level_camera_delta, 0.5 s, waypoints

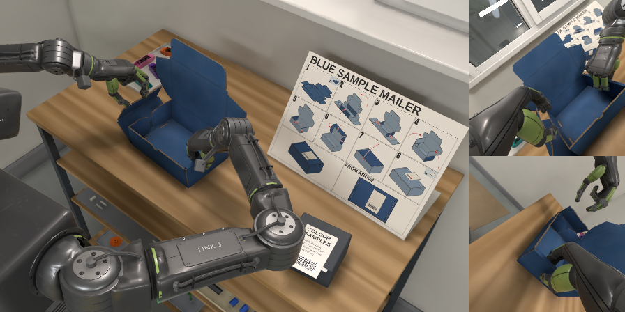R -79 953 855, 6 99 13, -78 -3 62, 3, tips 16 42 123, 24 61 125, 7 60 124, -10 42 56, -22 42 51. L -261 832 978, 25 97 5, -83 24 -50, 34, tips 15 -23 124, 23 -71 125, 7 -73 125, -10 -40 65, -22 -39 59. Base. Camera 999, 0 73 68, 100 0 0

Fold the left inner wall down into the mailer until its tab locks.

R507500487500492500497t503530484i497484494m498486494r500500500l501499501 L484491509502537501508t500505500i500496501m500498501r500500502l500500500 B500500500
